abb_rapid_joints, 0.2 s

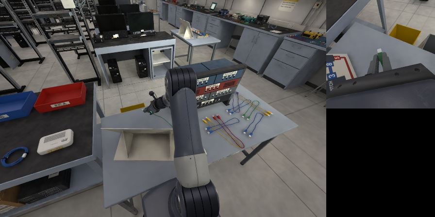R joints 11 55 81 73 40 -116, 658 25 99, 51 53 -68, 73 -69 1, 13. Torso joints 525. Base. Head -20 45. Camera 18 125 753, 66 -24 -71, -34 -94 0
MoveAbsJ [10.9,54.9,81.0,73.4,40.1,-115.8], vmax, fine, tool0;
g_MoveTo 13.3;
Set_torso [524.8];
Set_base [0.0,0.0,0.0];
Set_head [-20.1,45.0];

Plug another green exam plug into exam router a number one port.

MoveAbsJ [14.0,47.6,90.3,79.7,37.2,-118.8], vmax, fine, tool0;
g_MoveTo 0.3;
Set_base [0.2,-0.1,0.0];
